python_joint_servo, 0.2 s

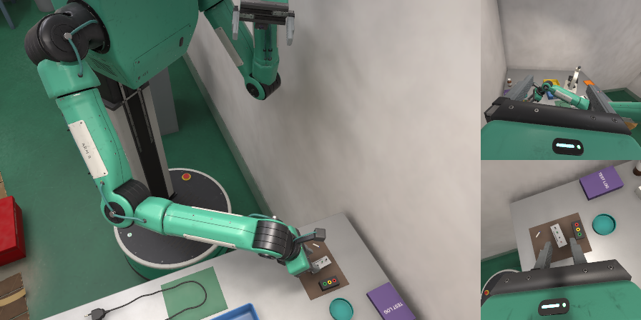R joints 33 17 -24 73 -135 67 -33, 736 -169 78, 40 43 -81, 73 -68 -1, 37. L joints 35 2 -14 143 -131 90 9, 451 13 542, 51 -85 -15, -85 -52 9, 110. Torso joints 788. Camera 819 -626 969, -36 54 -76, 83 56 0
right.servo_j([0.574, 0.294, -0.424, 1.271, -2.348, 1.171, -0.568])
right.gripper.move(0.037)
left.servo_j([0.612, 0.029, -0.249, 2.503, -2.288, 1.567, 0.159])
left.gripper.move(0.110)
torso.move(0.788)

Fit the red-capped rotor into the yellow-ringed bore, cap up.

right.servo_j([0.576, 0.286, -0.429, 1.255, -2.351, 1.160, -0.572])
right.gripper.move(0.013)
